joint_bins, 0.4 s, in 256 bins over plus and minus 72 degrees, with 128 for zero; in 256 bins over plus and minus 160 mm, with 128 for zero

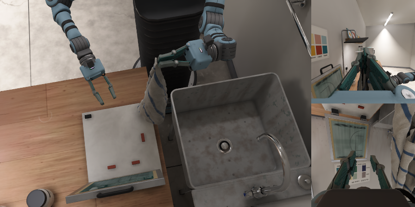R joints -11 61 114 48 -16 -169, 484 -336 292, 92 30 -25, -32 95 -2, 40. L joints 53 -18 77 77 -68 128, 517 -125 555, 18 -95 27, -98 -18 1, 2. Torso joints 485. Camera 909 -213 1276, -35 5 -94, 18 98 -1

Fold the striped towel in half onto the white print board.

127 141 134 109 129 159 86 135 128 128 126 129 135 1 106
